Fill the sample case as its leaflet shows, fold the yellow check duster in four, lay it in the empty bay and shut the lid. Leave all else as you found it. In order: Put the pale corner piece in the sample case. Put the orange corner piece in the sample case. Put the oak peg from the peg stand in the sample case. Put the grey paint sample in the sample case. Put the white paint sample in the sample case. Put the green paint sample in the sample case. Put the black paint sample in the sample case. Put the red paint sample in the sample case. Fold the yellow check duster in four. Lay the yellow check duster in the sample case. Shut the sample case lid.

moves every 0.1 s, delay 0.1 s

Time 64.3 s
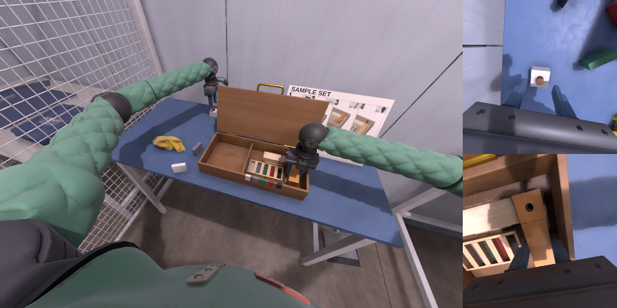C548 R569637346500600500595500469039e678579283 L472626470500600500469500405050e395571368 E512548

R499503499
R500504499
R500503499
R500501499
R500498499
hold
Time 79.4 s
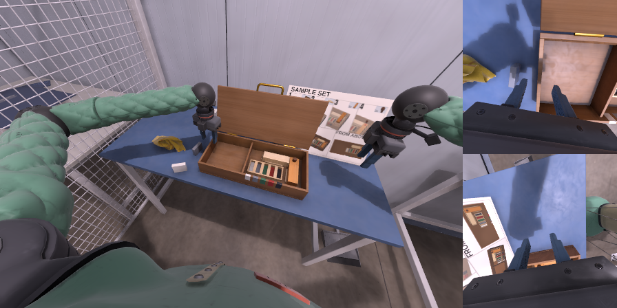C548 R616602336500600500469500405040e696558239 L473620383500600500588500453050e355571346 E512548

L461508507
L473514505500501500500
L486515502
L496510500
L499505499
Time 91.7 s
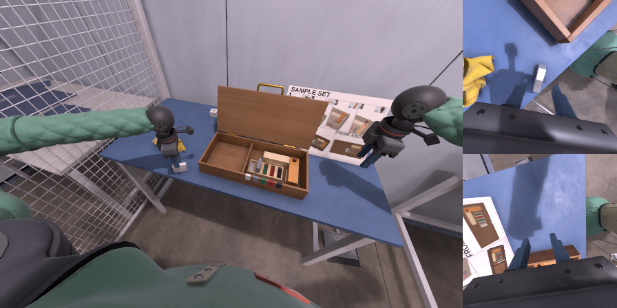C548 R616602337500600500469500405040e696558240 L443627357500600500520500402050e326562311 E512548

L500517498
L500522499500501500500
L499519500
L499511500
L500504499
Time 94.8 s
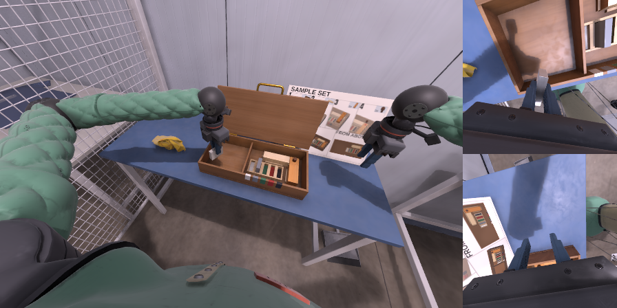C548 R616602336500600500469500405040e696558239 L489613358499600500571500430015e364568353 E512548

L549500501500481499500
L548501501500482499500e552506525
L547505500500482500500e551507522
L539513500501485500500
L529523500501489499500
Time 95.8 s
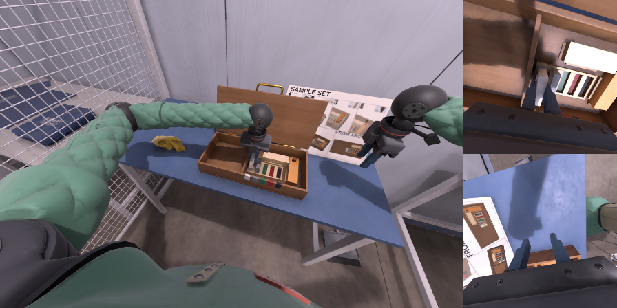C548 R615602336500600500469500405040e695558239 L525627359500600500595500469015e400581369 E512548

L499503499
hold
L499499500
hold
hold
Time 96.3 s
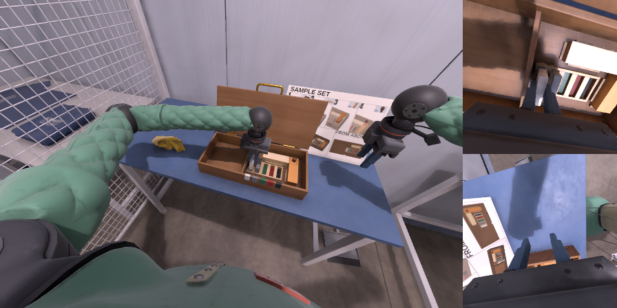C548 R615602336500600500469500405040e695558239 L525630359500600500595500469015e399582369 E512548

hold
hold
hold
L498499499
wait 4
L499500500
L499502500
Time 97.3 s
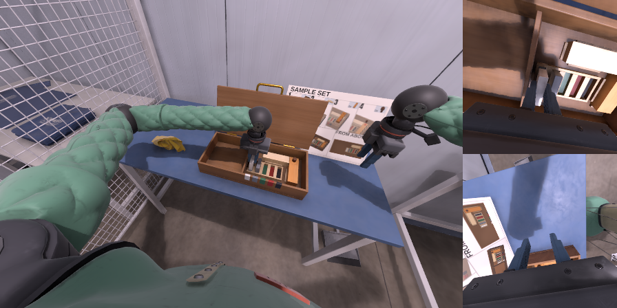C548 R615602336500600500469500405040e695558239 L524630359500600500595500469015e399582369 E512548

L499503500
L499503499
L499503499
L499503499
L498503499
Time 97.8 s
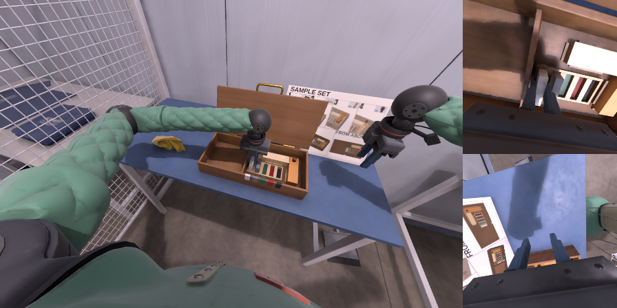C548 R615602336500600500469500405040e695558239 L525632360500600500595500469015e399583368 E512548

L498503499
L499503499
L499503499
L499504499
hold
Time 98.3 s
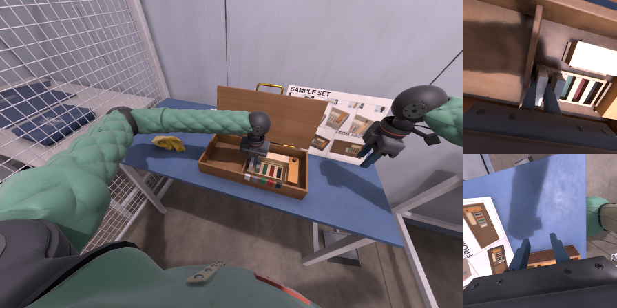C548 R615602336500600500469500405040e695558239 L524634360500600500595500469015e399584368 E512548

L499500500
L499499499
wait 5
L499499500500499500514
L499498500500499500507
L499492499
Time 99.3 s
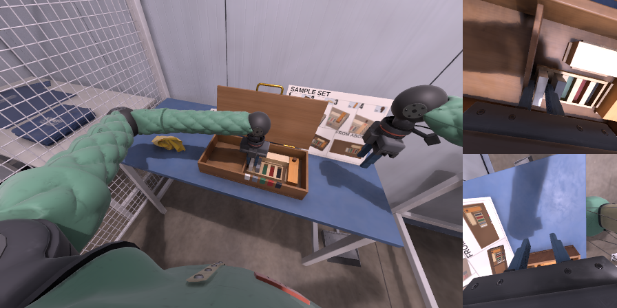C548 R615602336500600500469500405040e695558239 L525635360500600500595500470027e399585368 E512548

L498485499
L499475499
L498470500
L491472503500499500500
L481481507499498500528
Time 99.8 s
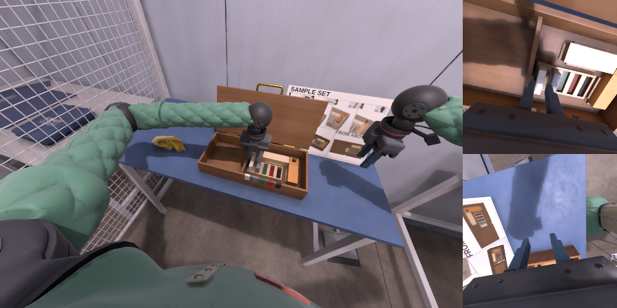C548 R615602336500600500469500405040e695558239 L524624360500600500595500470022e399580369 E512548

L467489514498496501500
L457496518497494501500
L451498522496493501500e457493482
L450499522496493501500e457493480
L450499522497493501500e461494479
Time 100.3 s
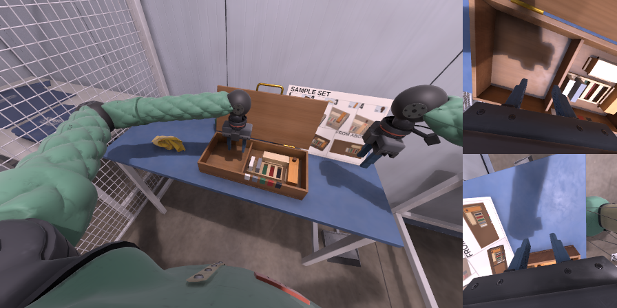C548 R615602336500600500469500405040e695558239 L504620369499600495598500479050e382576363 E512548

L450499522497493501500e462494478
L452499524497493500500
L452498527497492500500
L455499529497492501500
L457499533496493501500
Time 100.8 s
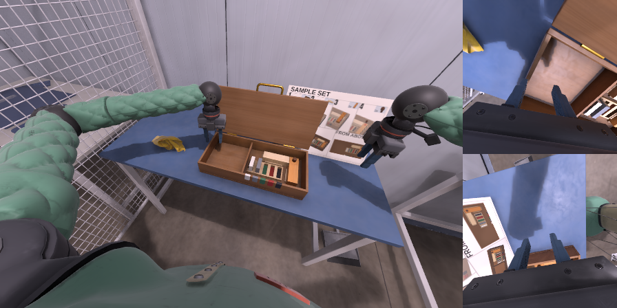C548 R616602336500600500469500405040e696558239 L478620383499599489600500493050e361572350 E512548

L461499535496493500500
L463498538497493500500e490493493
L466498541497493500500
L469498543497493500500
L472499543497493500500
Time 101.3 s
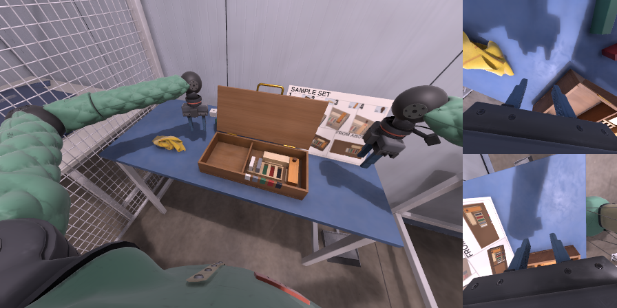C548 R616602336500600500469500405040e696558239 L459620404501598481600500506050e353569344 E512548

L475498545497492500500
L479498547497492500500
L486499546497492500500
L503499540497491500500e530503523
L521499532497491499500e537501528
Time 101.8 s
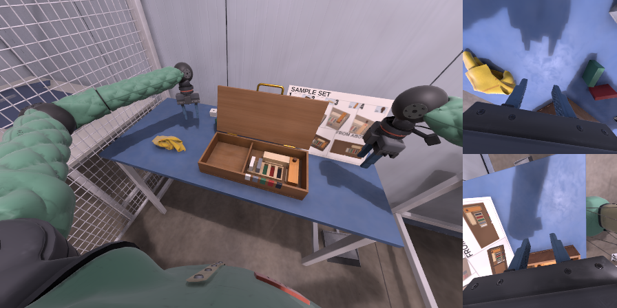C548 R616602336500600500469500405040e696558239 L448620428505597475598500522050e358569348 E512548

L539498520497492499500
L550498510497492499500
L555498503497492499500
L551500501497493499500
L539506500498495499500
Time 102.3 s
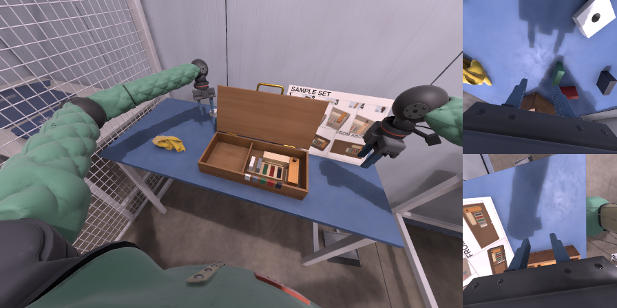C548 R616602336500600500469500405040e696558238 L471620437511595470593500536050e375571360 E512548

L526513500499497499500
L512513499
L503509499e510504504
L499505499
hold
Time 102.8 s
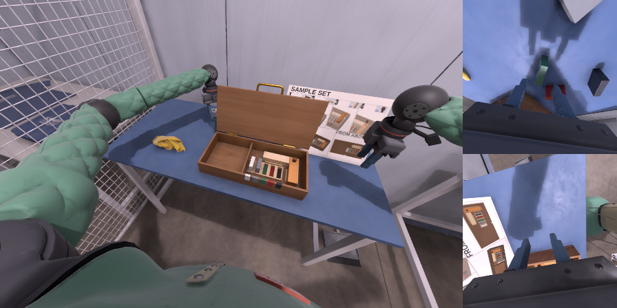C548 R616602336500600500469500405040e695558238 L480626437513594468592500540050e384575363 E512548

hold
L499499500
hold
hold
L498504499
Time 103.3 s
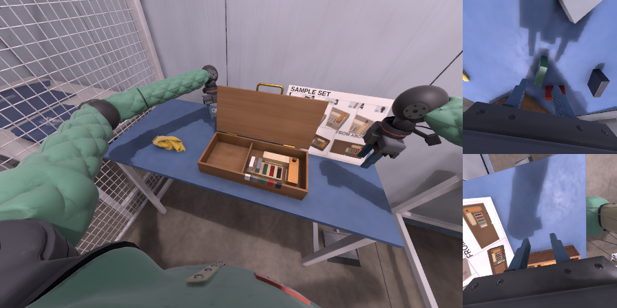C548 R616602336500600500469500405040e695558238 L481626437513594469592500540050e384575363 E512548

L498510499
L498518499500501500500
L498522499500502500500
L498518499
L499510500
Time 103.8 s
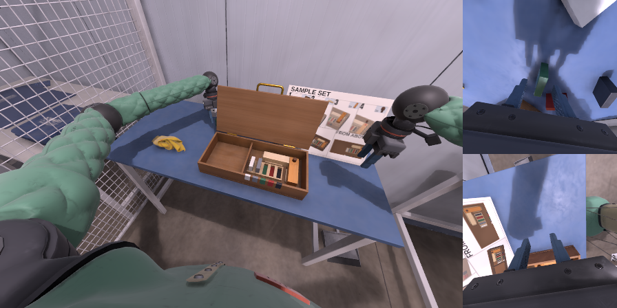C548 R616602336500600500469500405040e696558238 L480635437513594468592500538050e385578363 E512548

L499504499
hold
hold
L499498500500500500460
L499499500500500500460
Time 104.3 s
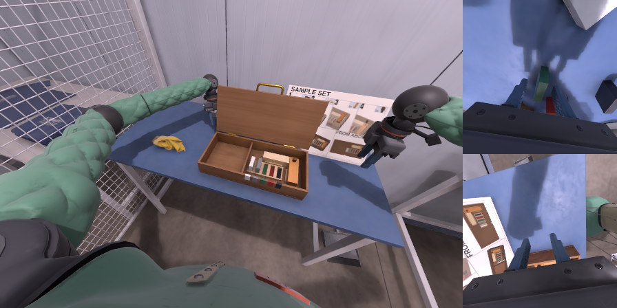C548 R616602336500600500469500405040e696558238 L480637437513594468593500538050e385580363 E512548

L500499499500500500460
L499499499500500500460
L499498499500500500473
hold
L499497499
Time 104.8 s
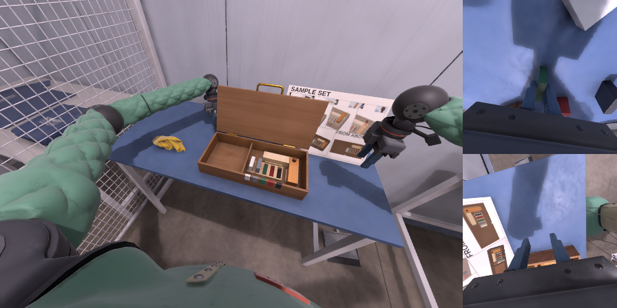C548 R616602336500600500469500405040e696558238 L480637437512594468593501538015e385580363 E512548

L499492499
L499485499
L499474499e505489505
L499466499e504485505
L498461500
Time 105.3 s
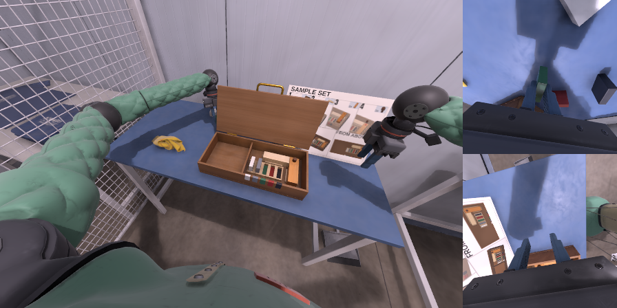C548 R616602336500600500469500405040e696558238 L480629437512594468592501538015e385577363 E512548

L496462501500501500500
L489468507500502500500
L480475513500503500500
L472484516500504500500
L467493512500505500500
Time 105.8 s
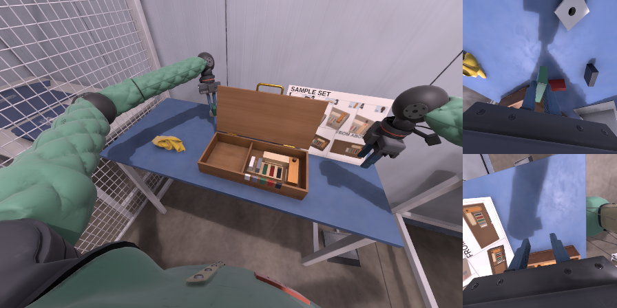C548 R616602336500600500469500405040e695558239 L474613441511594468594500535015e383569364 E512548

L471498494500505500500e488497494
L475498474500506500500
L479498458500506500500
L481499450500506500500
L482499446500506500500
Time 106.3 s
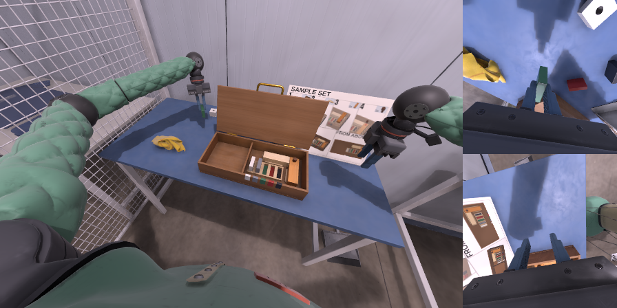C548 R616602336500600500469500405040e696558238 L461612431508594468597500525015e372568358 E512548

L483499446499507499500e470500478
L488499445498507500500
L495499445499507500500
L505499445499508500500
L515499447499508500500
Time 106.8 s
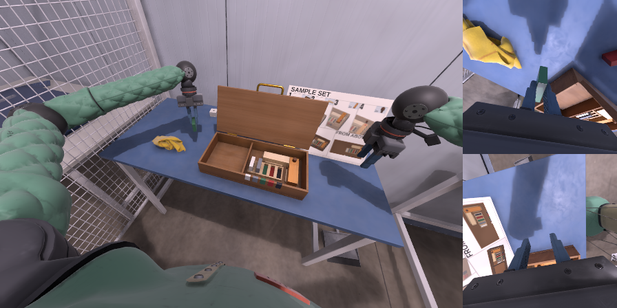C548 R616602336500600500469500405040e696558239 L456612402504594467599501512015e354568345 E512548

L527499454499508500500
L537499461499508500500e518506515
L545499467499508500500e526505522
L549499472500507499500
L551499476500506499500
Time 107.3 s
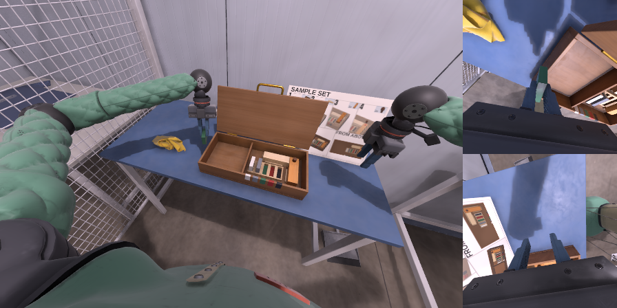C548 R616602336500600500469500405040e696558239 L474612381498594466600501497015e358570348 E512548

L550499478500506500500
L550499478500506500500
L550499478500506499500e547506526
L549499479500506499500
L550498479500507499500
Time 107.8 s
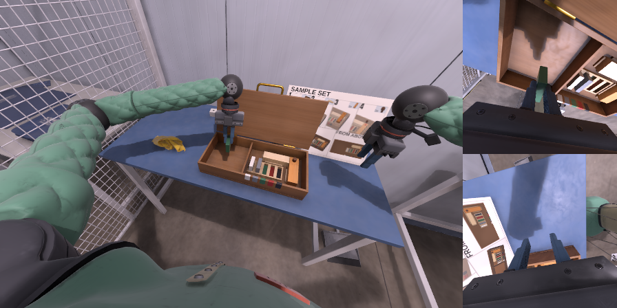C548 R616602336500600500469500405040e695558239 L501612370495594466599501486015e379573361 E512548

L549499479500506500500e552504521
L550499479500506500500e553489522
L549501480500506499500e553485520
L546504481500506499500
L538513483500505499500
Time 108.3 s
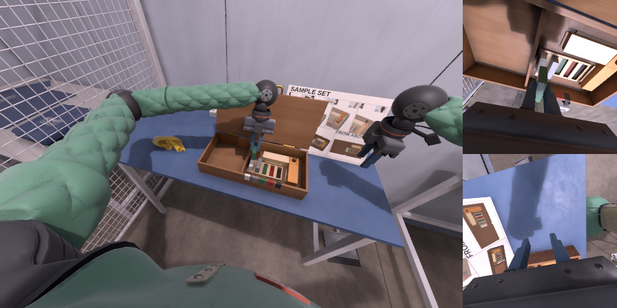C548 R615602336500600500469500405040e695558239 L528613359490594467597501474015e405570373 E512548

L527522488500503499500
L515527493
L507528496500501500500
L502520497
L500510499
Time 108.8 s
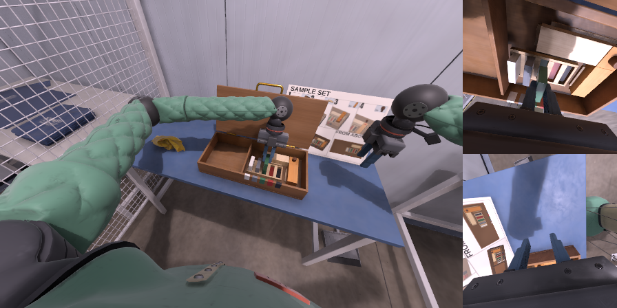C548 R615602336500600500469500405040e695558239 L539626355489594467595501470015e419577375 E512548

L499504499
L499502499
L499501499
hold
hold
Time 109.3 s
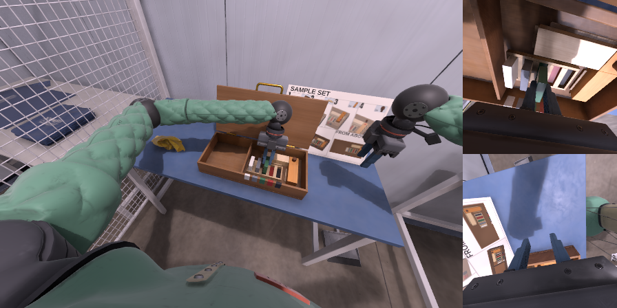C548 R615602336500600500469500405040e695558239 L539628355489594467595501470015e419579375 E512548

hold
L498499500
L498500500
L498502500
L499503499
L499503499
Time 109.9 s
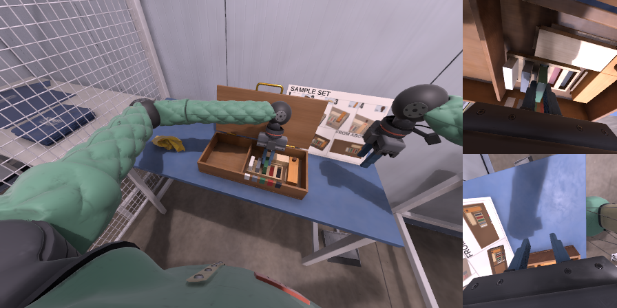C548 R615602336500600500469500405040e695558239 L539629355489594467595501470015e419580374 E512548

L499503499501501500500
L499503500
L499502499
L499503499
L499503499
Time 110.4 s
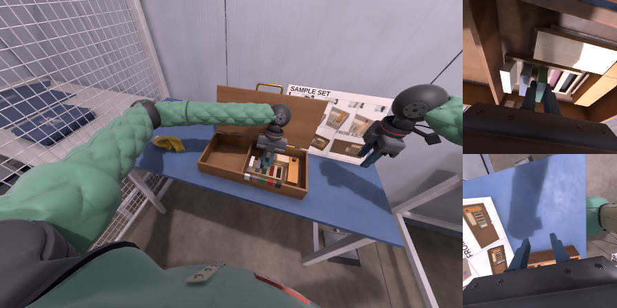C548 R615602336500600500469500405040e695558239 L539632355489594468595501469015e419581374 E512548

L499503499
L499503499
L499502499
hold
hold
L499500500500500499514
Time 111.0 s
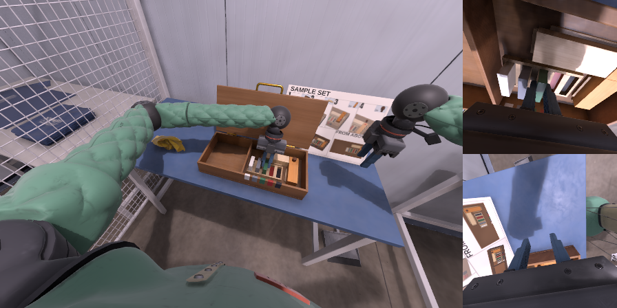C548 R615602336500600500469500405040e695558239 L539634355489594468595501469015e419582374 E512548

L499499500501500499507
L498493500
L499485499
L499475499
L497469499e502486503
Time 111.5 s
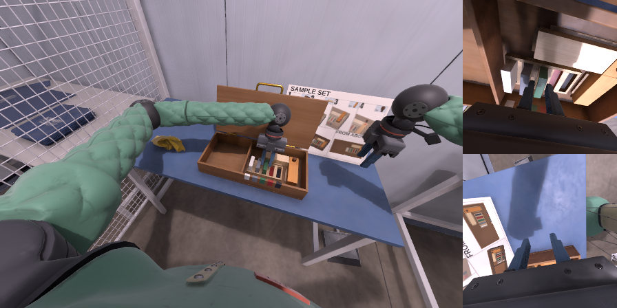C548 R615602336500600500469500405040e695558239 L539630355489594468595500469022e419581374 E512548

L490471502499498499500e493484502
L480481506499496500528e482489499
L466490512500494500500
L456496517500493500500
L450499519500492500500
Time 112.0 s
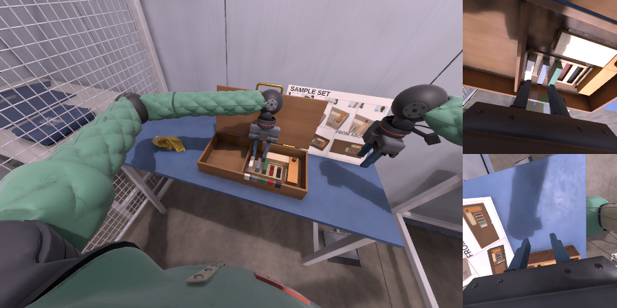C548 R615602336500600500469500405040e695558239 L528620359492594468597500475045e409574374 E512548

L449499519500491500500
L448499519500491500500
L449499519500491500500
L449498519500491500500e457494479
L449499519500492500500e459493478
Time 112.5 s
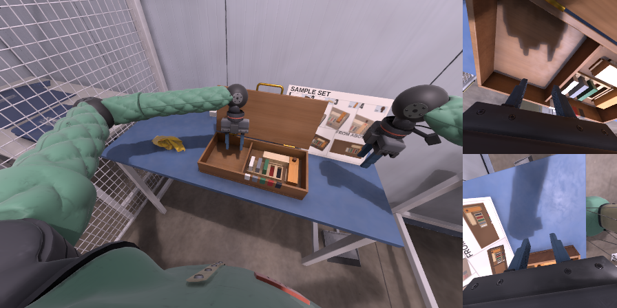C548 R616602336500600500469500405040e695558239 L502620370498594467600499492050e382573363 E512548

L449499519500492500500e461493477
L449499519500491500500
L448499520500491500500
L449500520500491500500
L449499522500491501500
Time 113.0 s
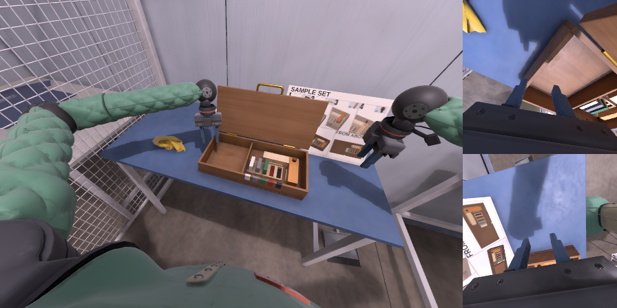C548 R616602336500600500469500405040e696558239 L475620380503594466600499508050e359569349 E512548

L451498525500491501500
L461499532500490500500e486494488
L469499541500489500500
L485498548500489500500
L500499552500489500500
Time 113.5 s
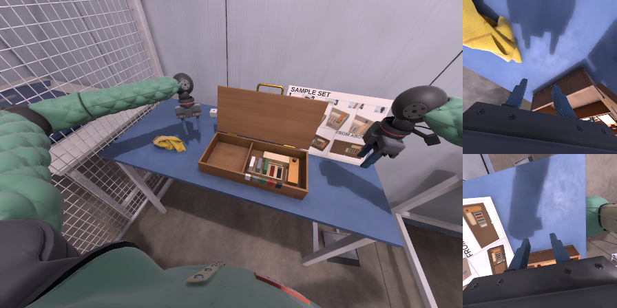C548 R616602336500600500469500405040e696558239 L454620398510594467596499527050e348566340 E512548

L513499552501490500500
L521499550501491501500e538502532
L529498546501491501500
L536497542501490500500
L542498536501490500500
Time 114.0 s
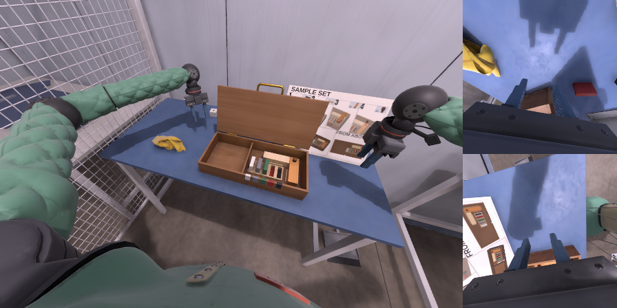C548 R616602336500600500469500405040e696558239 L463620425515594469590500544050e362567351 E512548

L547499532501491500500
L550499527501491500500e551503528
L553498523501491500500e552502526
L554498521501491500500e553502524
L552498519501491500500
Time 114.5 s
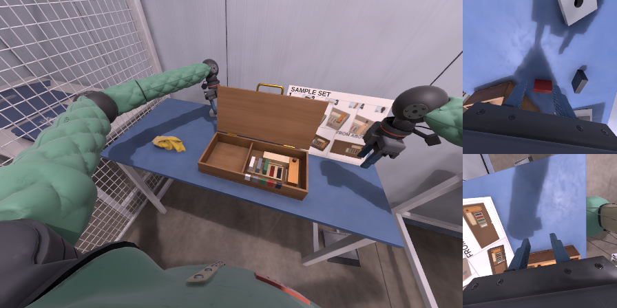C548 R616602336500600500469500405040e696558238 L488620441520594472581500558050e385568365 E512548

L551498519501491500500
L547500518501492500500
L538506514501494499500
L525512509501496499500
L512513504
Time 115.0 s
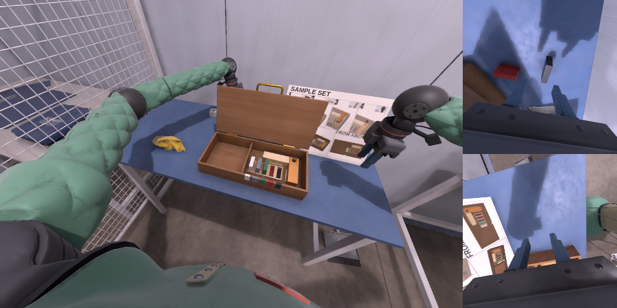C548 R615602336500600500469500405040e695558238 L511622451524594476572500569050e407569373 E512548

L505510501500499500500e517504503
L500505499
L500501498
hold
hold
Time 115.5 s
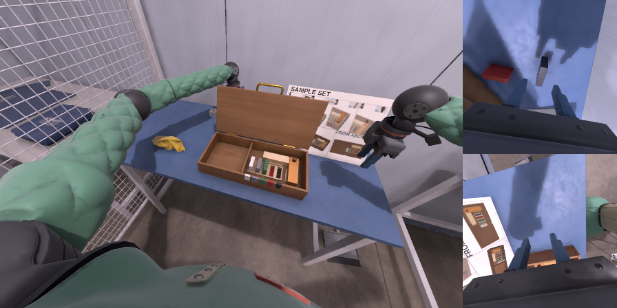C548 R615602336500600500469500405040e695558238 L513626452524594476571500570050e411571374 E512548

hold
hold
L499503499
L499509499500501500500
L500517499500502500500
L500521499
